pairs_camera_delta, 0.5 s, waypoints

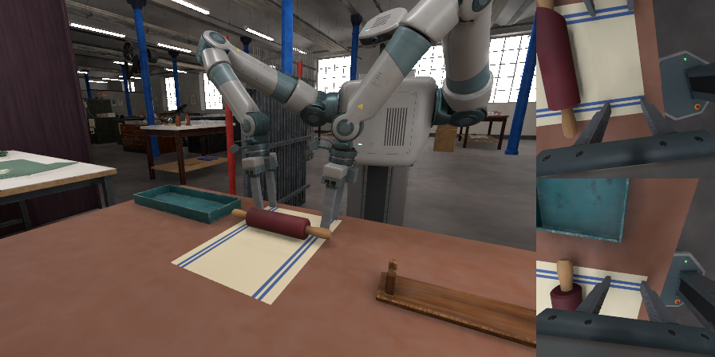R -4 91 842, 13 98 17, 53 -22 82, 66. L 172 115 737, -10 95 31, 52 -22 83, 66. Base. Camera 310, -2 -97 -25

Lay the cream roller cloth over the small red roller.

R: position x=+0 y=+3 z=+1 rotation rx=+0.0 ry=+0.0 rz=+0.0 grip=-3 | L: position x=-1 y=+4 z=+2 rotation rx=+0.4 ry=+0.0 rz=+0.0 grip=-3 | base forward=+0 left=+0 turn_left=+0.0
